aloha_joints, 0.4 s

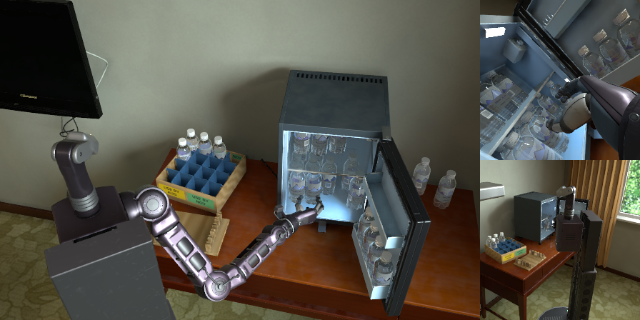R joints -36 14 76 94 2 -10 125, 70 -696 213, 81 -59 -5, -59 -81 0, 41, tips 13 12 104, 20 66 106, 5 67 105, -8 34 56, -18 33 50. Torso joints 699. Base. Camera -906 -26 1425, 69 -30 -66, -42 -91 -3
[-0.632, 0.245, 1.318, 1.640, 0.035, -0.166, 2.174, 0.51, 0.013, 0.012, 0.104, 0.020, 0.066, 0.106, 0.005, 0.067, 0.105, -0.008, 0.034, 0.056, -0.018, 0.033, 0.050, 0.699, 0.000, 0.000, 0.000]

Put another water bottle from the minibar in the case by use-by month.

[-0.477, 0.397, 1.292, 1.490, -0.088, -0.232, 2.179, 0.51, 0.013, 0.013, 0.104, 0.020, 0.066, 0.106, 0.005, 0.068, 0.105, -0.008, 0.034, 0.055, -0.018, 0.033, 0.050, 0.699, 0.000, 0.000, 0.000]
